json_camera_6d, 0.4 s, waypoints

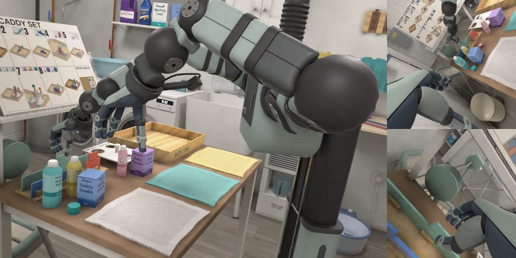R -416 70 1058, -13 96 25, -90 -22 37, 31, tips 13 18 104, 17 61 105, 4 62 105, -10 62 102. L -130 20 636, -12 96 25, 77 25 -59, 81, tips 13 10 103, 18 -89 104, 3 -89 105, -11 -90 102. Base. Camera 480, 12 -96 -25
{"right": {"position": [-0.416, 0.070, 1.058], "rotation": [-0.406, 0.183, -0.895, -0.905, -0.218, 0.365], "gripper": 0.031, "thumb": [0.013, 0.018, 0.104], "index": [0.017, 0.061, 0.105], "middle": [0.004, 0.062, 0.105], "ring": [-0.010, 0.062, 0.102]}, "left": {"position": [-0.130, 0.020, 0.636], "rotation": [0.630, -0.119, 0.768, 0.767, 0.253, -0.590], "gripper": 0.081, "thumb": [0.013, 0.010, 0.103], "index": [0.018, -0.089, 0.104], "middle": [0.003, -0.089, 0.105], "ring": [-0.011, -0.090, 0.102]}, "base": [0.000, 0.000, 0.000]}

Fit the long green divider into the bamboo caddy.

{"right": {"position": [-0.423, 0.093, 1.067], "rotation": [-0.402, 0.185, -0.897, -0.906, -0.222, 0.361], "gripper": 0.014, "thumb": [0.013, 0.026, 0.103], "index": [0.017, 0.054, 0.104], "middle": [0.004, 0.058, 0.105], "ring": [-0.010, 0.059, 0.102]}, "left": {"position": [-0.131, 0.021, 0.636], "rotation": [0.630, -0.119, 0.767, 0.767, 0.253, -0.590], "gripper": 0.081, "thumb": [0.013, 0.010, 0.103], "index": [0.018, -0.089, 0.104], "middle": [0.003, -0.089, 0.105], "ring": [-0.011, -0.090, 0.102]}, "base": [0.000, 0.000, 0.000]}
